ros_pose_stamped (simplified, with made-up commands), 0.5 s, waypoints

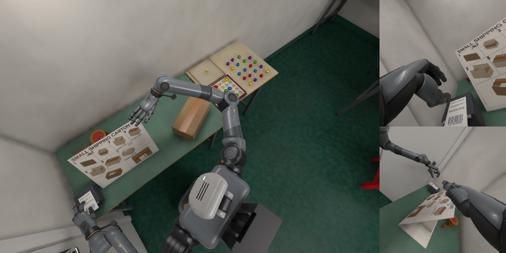R 580 -144 1090, 2 29 -96, 11 95 29, 28, tips 58 103 74, 33 143 96, 6 152 102, -22 144 97. L 535 410 984, 67 -11 -73, -74 -2 -68, 30, tips 17 -24 123, 26 -70 125, 6 -70 125, -13 -40 67. Base. Camera 112 49 1968, 26 -30 -92, -79 -62 -2
right_pose: {position: {x: 0.5795, y: -0.1439, z: 1.0897}, orientation: {x: 0.055, y: 0.987, z: 0.148, w: 0.002}}
right_gripper: {position: 0.0282}
right_thumb: {thumb_x: 0.0581, thumb_y: 0.1030, thumb_z: 0.0739}
right_index: {index_x: 0.0333, index_y: 0.1429, index_z: 0.0963}
right_middle: {middle_x: 0.0056, middle_y: 0.1525, middle_z: 0.1018}
right_ring: {ring_x: -0.0219, ring_y: 0.1444, ring_z: 0.0965}
left_pose: {position: {x: 0.5352, y: 0.4098, z: 0.9841}, orientation: {x: -0.650, y: 0.666, z: -0.296, w: 0.217}}
left_gripper: {position: 0.0301}
left_thumb: {thumb_x: 0.0170, thumb_y: -0.0239, thumb_z: 0.1233}
left_index: {index_x: 0.0257, index_y: -0.0704, index_z: 0.1247}
left_middle: {middle_x: 0.0056, middle_y: -0.0704, middle_z: 0.1247}
left_ring: {ring_x: -0.0131, ring_y: -0.0403, ring_z: 0.0667}
base: {forward: 0.0000, left: 0.0000, turn_left: 0.000}

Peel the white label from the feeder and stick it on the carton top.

right_pose: {position: {x: 0.5796, y: -0.1439, z: 1.0896}, orientation: {x: 0.055, y: 0.987, z: 0.148, w: 0.002}}
right_gripper: {position: 0.0283}
right_thumb: {thumb_x: 0.0573, thumb_y: 0.1036, thumb_z: 0.0740}
right_index: {index_x: 0.0338, index_y: 0.1436, index_z: 0.0962}
right_middle: {middle_x: 0.0056, middle_y: 0.1530, middle_z: 0.1015}
right_ring: {ring_x: -0.0217, ring_y: 0.1443, ring_z: 0.0970}
left_pose: {position: {x: 0.5047, y: 0.4379, z: 0.9422}, orientation: {x: -0.650, y: 0.642, z: -0.284, w: 0.290}}
left_gripper: {position: 0.0300}
left_thumb: {thumb_x: 0.0169, thumb_y: -0.0239, thumb_z: 0.1234}
left_index: {index_x: 0.0258, index_y: -0.0699, index_z: 0.1243}
left_middle: {middle_x: 0.0056, middle_y: -0.0699, middle_z: 0.1242}
left_ring: {ring_x: -0.0131, ring_y: -0.0403, ring_z: 0.0666}
